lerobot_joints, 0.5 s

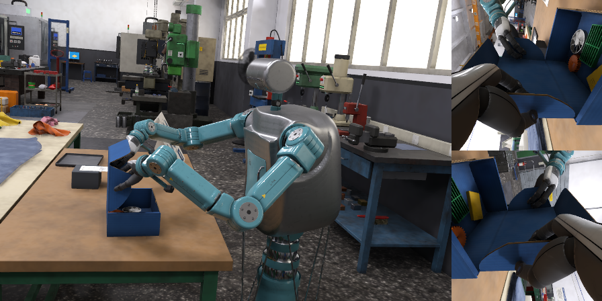R joints 68 40 -52 91 86 -43 -66, 644 -126 164, 66 20 -73, 0 96 26, 5, tips 16 40 120, 20 54 121, 4 64 123. L joints 54 21 -19 89 69 -67 -75, 647 120 165, 65 -22 -73, 3 96 -26, 1, tips 16 -42 120, 21 -54 122, 5 -60 123. Torso joints 244. Base. Camera 713 1450 577, -29 -94 -20, -96 27 9
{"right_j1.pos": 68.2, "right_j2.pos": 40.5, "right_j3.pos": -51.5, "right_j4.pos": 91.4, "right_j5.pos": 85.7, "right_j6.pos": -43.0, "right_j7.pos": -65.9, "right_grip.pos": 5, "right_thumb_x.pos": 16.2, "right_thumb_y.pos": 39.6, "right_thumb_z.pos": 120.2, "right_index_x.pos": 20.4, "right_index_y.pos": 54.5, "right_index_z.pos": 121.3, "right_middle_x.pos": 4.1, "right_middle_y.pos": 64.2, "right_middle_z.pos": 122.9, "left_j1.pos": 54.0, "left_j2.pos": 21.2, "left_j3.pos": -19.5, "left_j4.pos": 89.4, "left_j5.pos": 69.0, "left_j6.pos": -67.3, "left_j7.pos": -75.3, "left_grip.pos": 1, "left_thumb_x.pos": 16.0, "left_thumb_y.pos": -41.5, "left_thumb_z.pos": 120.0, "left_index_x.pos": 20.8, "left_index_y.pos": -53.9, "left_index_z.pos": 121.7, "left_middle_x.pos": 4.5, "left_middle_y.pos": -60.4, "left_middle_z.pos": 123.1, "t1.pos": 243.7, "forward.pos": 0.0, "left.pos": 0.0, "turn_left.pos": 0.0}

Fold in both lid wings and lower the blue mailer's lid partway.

{"right_j1.pos": 68.2, "right_j2.pos": 39.9, "right_j3.pos": -52.9, "right_j4.pos": 93.2, "right_j5.pos": 80.8, "right_j6.pos": -41.7, "right_j7.pos": -63.2, "right_grip.pos": 0, "right_thumb_x.pos": 18.2, "right_thumb_y.pos": 55.8, "right_thumb_z.pos": 114.3, "right_index_x.pos": 20.4, "right_index_y.pos": 45.4, "right_index_z.pos": 118.3, "right_middle_x.pos": 4.1, "right_middle_y.pos": 57.1, "right_middle_z.pos": 121.5, "left_j1.pos": 52.9, "left_j2.pos": 20.9, "left_j3.pos": -20.9, "left_j4.pos": 91.9, "left_j5.pos": 65.4, "left_j6.pos": -65.4, "left_j7.pos": -74.3, "left_grip.pos": 0, "left_thumb_x.pos": 17.8, "left_thumb_y.pos": -61.0, "left_thumb_z.pos": 112.6, "left_index_x.pos": 19.9, "left_index_y.pos": -40.7, "left_index_z.pos": 117.4, "left_middle_x.pos": 4.4, "left_middle_y.pos": -51.5, "left_middle_z.pos": 121.7, "t1.pos": 243.6, "forward.pos": 0.1, "left.pos": -0.2, "turn_left.pos": 0.0}
